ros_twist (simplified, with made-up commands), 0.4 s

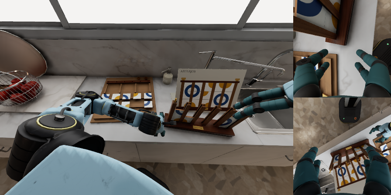R 380 -159 1306, 0 0 -100, 0 100 0, 112, tips 19 -66 131, 19 66 131, -19 66 131, -19 -66 131. L 379 110 1008, 51 -4 -86, -76 -49 -43, 66, tips 18 41 131, 19 -41 131, -19 -41 131, -19 42 131. Base. Head 32 49. Camera 120 40 1532, 56 35 -75, 52 -85 0

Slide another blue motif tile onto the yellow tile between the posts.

right_twist: {linear: {x: 0.000, y: 0.002, z: 0.000}, angular: {x: 0.00, y: 0.00, z: 0.00}}
right_gripper: {position: 0.112}
right_thumb: {thumb_x: 0.000, thumb_y: 0.000, thumb_z: 0.000}
right_index: {index_x: 0.000, index_y: 0.000, index_z: 0.000}
right_middle: {middle_x: 0.000, middle_y: 0.000, middle_z: 0.000}
right_ring: {ring_x: 0.000, ring_y: 0.000, ring_z: 0.000}
left_twist: {linear: {x: 0.178, y: 0.200, z: 0.010}, angular: {x: -0.69, y: 0.23, z: -0.06}}
left_gripper: {position: 0.067}
left_thumb: {thumb_x: 0.000, thumb_y: 0.000, thumb_z: 0.000}
left_index: {index_x: 0.000, index_y: 0.000, index_z: 0.000}
left_middle: {middle_x: 0.000, middle_y: 0.000, middle_z: 0.000}
left_ring: {ring_x: 0.000, ring_y: 0.000, ring_z: 0.000}
cmd_vel: {linear: {x: 0.000, y: 0.000}, angular: {z: 0.000}}
head: {pan: 0.00, tilt: 0.00}
